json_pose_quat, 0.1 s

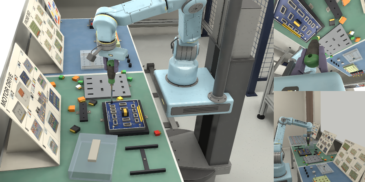R 458 265 193, -2 -3 -100, 86 -51 0, 31. Base. Camera 562 1447 852, -16 -83 -54, -99 16 4
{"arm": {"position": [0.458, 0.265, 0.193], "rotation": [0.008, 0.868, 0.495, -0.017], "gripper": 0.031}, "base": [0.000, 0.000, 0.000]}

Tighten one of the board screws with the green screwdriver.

{"arm": {"position": [0.456, 0.264, 0.191], "rotation": [0.000, 0.931, 0.366, -0.016], "gripper": 0.000}}
